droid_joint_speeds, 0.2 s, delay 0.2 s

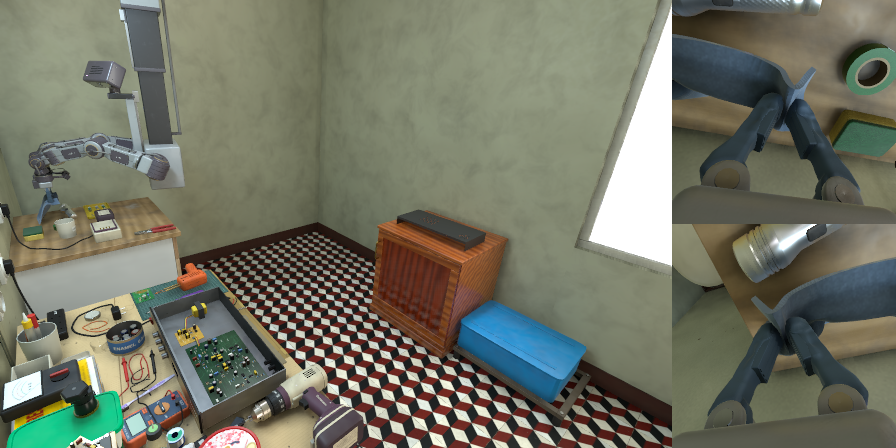R joints 112 -13 25 38 51 -66 -37, 526 -97 199, 0 0 -100, -17 99 0, 4. L joints 118 -21 17 47 14 -69 23, 506 13 200, 0 0 -100, -17 99 -1, 3. Torso joints 387. Base. Camera 68 2004 758, -46 -81 -38, -88 48 4

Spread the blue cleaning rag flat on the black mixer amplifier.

[0.60, 0.36, 0.86, 0.97, 0.45, 0.41, 0.57, 0.91, 0.81, 0.33, 0.21, 0.97, -0.06, 0.10, -0.16, 0.92, -0.002, 0.000, 0.000, 0.00]
